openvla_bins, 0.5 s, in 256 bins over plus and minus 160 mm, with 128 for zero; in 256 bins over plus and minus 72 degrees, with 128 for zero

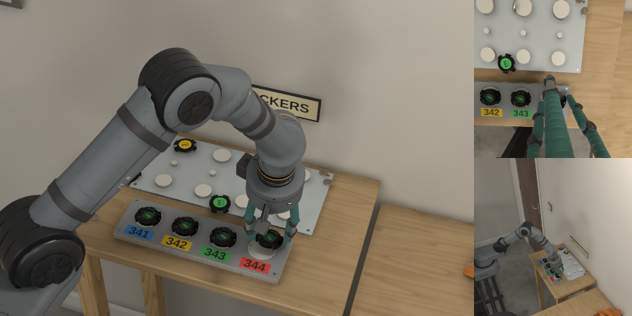R 64 131 1392, -1 55 84, 90 -37 25, 63. Base. Camera 1104, 1 -73 -69

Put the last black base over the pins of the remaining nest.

116 136 130 132 114 112 120 128 128 128
